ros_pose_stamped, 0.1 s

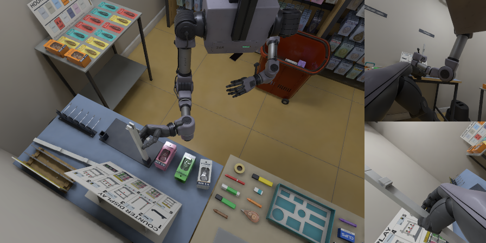R 502 -432 213, 81 -59 1, -59 -81 4, 15, tips 15 31 124, 22 62 125, 5 61 125, -12 61 121, -31 60 109. L 81 39 53, -16 -87 -46, -76 41 -50, 96, tips 15 12 123, 26 -105 124, 5 -106 125, -16 -106 122, -40 -102 103. Base. Camera 868 -267 1072, -48 1 -88, 4 100 -1
right_pose: {position: {x: 0.5024, y: -0.4316, z: 0.2133}, orientation: {x: 0.673, y: -0.202, z: 0.672, w: 0.235}}
right_gripper: {position: 0.0153}
right_thumb: {thumb_x: 0.0154, thumb_y: 0.0312, thumb_z: 0.1243}
right_index: {index_x: 0.0217, index_y: 0.0616, index_z: 0.1254}
right_middle: {middle_x: 0.0050, middle_y: 0.0614, middle_z: 0.1251}
right_ring: {ring_x: -0.0120, ring_y: 0.0609, ring_z: 0.1213}
right_little: {little_x: -0.0309, little_y: 0.0605, little_z: 0.1090}
left_pose: {position: {x: 0.0811, y: 0.0386, z: 0.0530}, orientation: {x: 0.327, y: -0.789, z: 0.435, w: 0.285}}
left_gripper: {position: 0.0960}
left_thumb: {thumb_x: 0.0150, thumb_y: 0.0120, thumb_z: 0.1231}
left_index: {index_x: 0.0259, index_y: -0.1054, index_z: 0.1244}
left_middle: {middle_x: 0.0050, middle_y: -0.1062, middle_z: 0.1253}
left_ring: {ring_x: -0.0161, ring_y: -0.1063, ring_z: 0.1217}
left_little: {little_x: -0.0397, little_y: -0.1020, little_z: 0.1032}
base: {forward: 0.0000, left: 0.0000, turn_left: 0.000}

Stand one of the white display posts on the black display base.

right_pose: {position: {x: 0.5024, y: -0.4320, z: 0.2124}, orientation: {x: 0.673, y: -0.203, z: 0.672, w: 0.234}}
right_gripper: {position: 0.0159}
right_thumb: {thumb_x: 0.0153, thumb_y: 0.0310, thumb_z: 0.1240}
right_index: {index_x: 0.0217, index_y: 0.0623, index_z: 0.1251}
right_middle: {middle_x: 0.0050, middle_y: 0.0621, middle_z: 0.1249}
right_ring: {ring_x: -0.0120, ring_y: 0.0617, ring_z: 0.1213}
right_little: {little_x: -0.0309, little_y: 0.0615, little_z: 0.1090}
left_pose: {position: {x: 0.0813, y: 0.0387, z: 0.0531}, orientation: {x: 0.327, y: -0.789, z: 0.435, w: 0.285}}
base: {forward: 0.0001, left: 0.0000, turn_left: 0.000}
